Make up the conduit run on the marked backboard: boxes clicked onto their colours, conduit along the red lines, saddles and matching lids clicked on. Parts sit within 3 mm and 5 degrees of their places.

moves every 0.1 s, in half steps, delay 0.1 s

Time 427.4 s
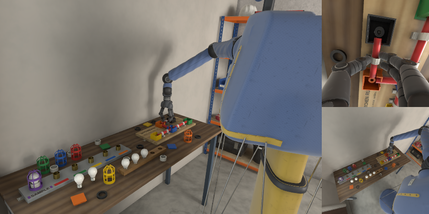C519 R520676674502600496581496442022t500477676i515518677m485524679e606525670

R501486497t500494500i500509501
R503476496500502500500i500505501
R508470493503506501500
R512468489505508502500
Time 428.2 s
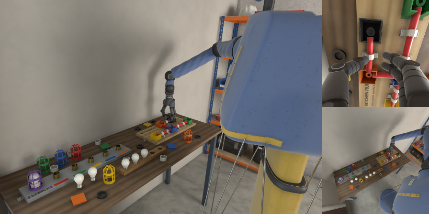C519 R524670670501600500577500436034t500471676i515527678m485527678e614523670

R508506493
R503506496
R501504497
Rt500500501
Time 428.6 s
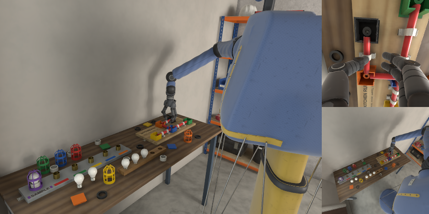C519 R525672669500600501576501436034t500471676i515527678m485527678e615523670

hold
hold
R503506496
R503510496t500499501
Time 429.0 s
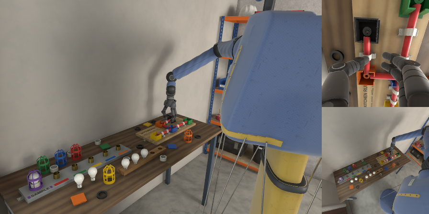C519 R525672669499600501576501436033t500472676i515527678m485527678e615523670

R504518495
R504526495
R504530495
R506534494
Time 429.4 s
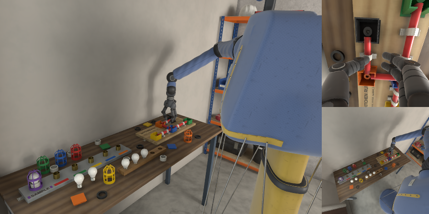C519 R525672669498600502576503435032t500473675i515527678m485527678e615523670

Rt500496503
R508530493t500495504
R508518493t500494505
R508506493
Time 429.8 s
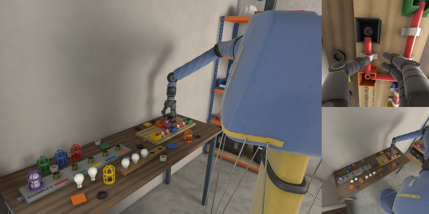C519 R525673670497600503576505435031t500474674i515527678m485527678e616524670

R507502496493490492500t500494505
R508500498496482493500t500494503
R505502497496484493500
Rt500494502
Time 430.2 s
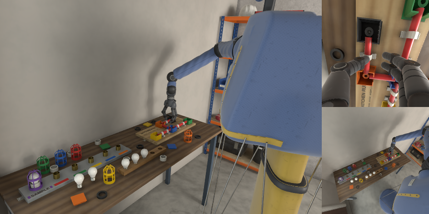C519 R526672670498600502581502441033t500472678i515527678m485527678e617523670

R503504496t500495501
Rt500495501
R503502496499500498500t500493500i500502500m500502500
R501486497499504498500t500484500i500511500m500511501
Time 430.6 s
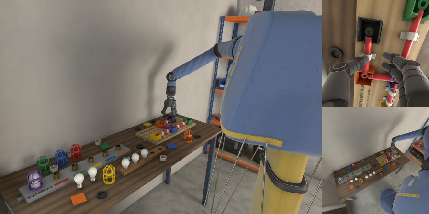C519 R526672669500600501582501442035t500470678i515527678m485527678e616523670

R496466497499510498500t500478498i500519499m500519500e494490501
R473456497500528500500t500486498i500518500m500518500
R450460496500546500500t500495499i500511500
R435474495499562498500
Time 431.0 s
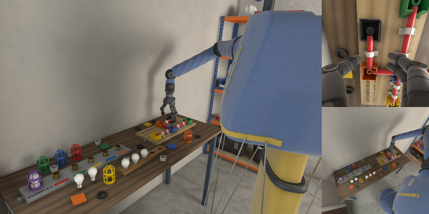C519 R522666670500600501573501431073t500449677i515545678m485545678e616522670

R431484495500570500500
R432492497500572500500
R436494497500574500500
R438496496501574502500e434508493
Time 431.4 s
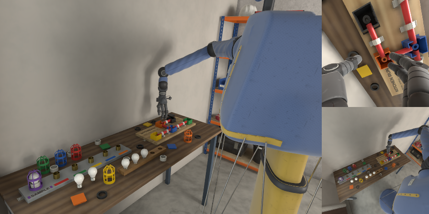C519 R508663670501600500531500405074t500451677i515547678m485548678e604523670

R440498495501574502500
R438502496501574502500
R436510497501574502500
R435520498501570502500
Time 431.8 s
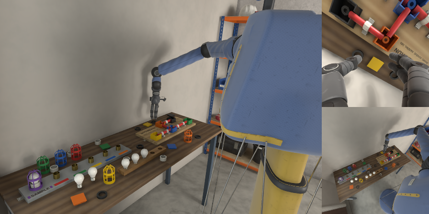C519 R494664669500600500477500403074t500451677i515547678m485548678e592525668

R441532497501566502500e436528483
R459540496501550502500e446526485
R480540497501532502500
R496530497501516502500
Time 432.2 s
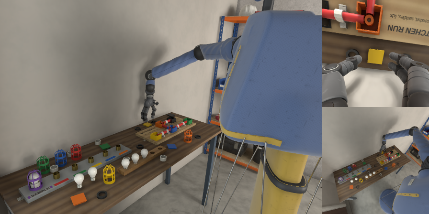C519 R483672669500600500440500420074t500451677i515547678m485548678e579530666

R502520499
hold
R503502496
hold
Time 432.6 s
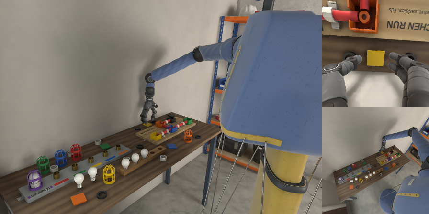C519 R483676669499600500436500423074t500451677i515547678m485548678e577533665

R501496497
hold
hold
R503508496
R503520494500498500500
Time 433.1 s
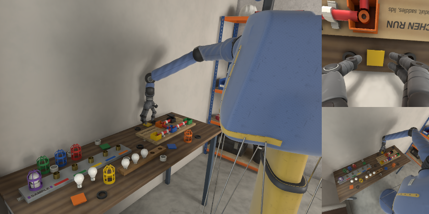C519 R483676669499600500436500423074t500451677i515547678m485548678e577533665

R503528494
R503528496
R503522496503500501500
R501512497
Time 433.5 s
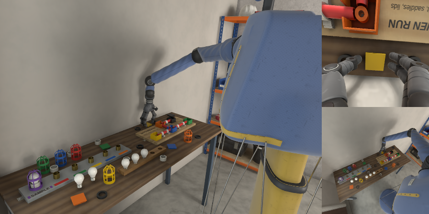C519 R483683669499600500437500423074t500451677i515547678m485548678e575535664

R501504497
hold
Ri500501500
Ri500502500
